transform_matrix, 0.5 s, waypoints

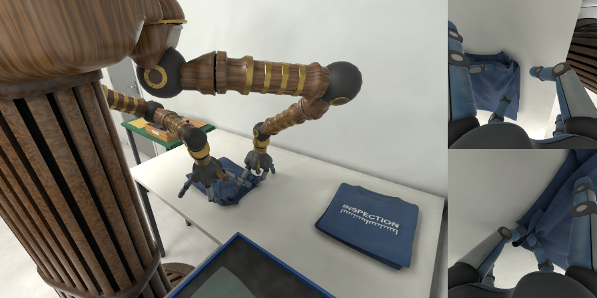R 471 -397 22, 4 13 -99, 58 80 13, 1, tips 0 0 176, 130 0 171, 1 21 176, -126 0 172. L 249 -270 104, 21 -8 -98, -93 -31 -17, 50, tips 0 35 179, 144 0 160, 0 -35 179, -146 0 157. Base. Camera -422 -579 694, 83 31 -47, 31 -95 -8
right matrix: -0.810 0.584 0.044 0.471 0.585 0.801 0.126 -0.397 0.039 0.128 -0.991 0.022; gripper: 0.001; thumb: 0.000 0.000 0.176; index: 0.130 0.000 0.171; middle: 0.001 0.021 0.176; ring: -0.126 0.000 0.172
left matrix: 0.288 -0.935 0.208 0.249 -0.948 -0.310 -0.077 -0.270 0.136 -0.175 -0.975 0.104; gripper: 0.050; thumb: 0.000 0.035 0.179; index: 0.144 0.000 0.160; middle: 0.000 -0.035 0.179; ring: -0.146 0.000 0.157
base: 0.000 0.000 0.000

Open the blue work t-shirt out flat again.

right matrix: -0.802 0.597 0.024 0.472 0.595 0.795 0.117 -0.397 0.051 0.108 -0.993 0.027; gripper: 0.000; thumb: 0.000 0.019 0.162; index: 0.123 0.000 0.174; middle: 0.000 -0.008 0.158; ring: -0.117 0.000 0.177
left index: 0.146 0.000 0.157; ring: -0.145 0.000 0.158
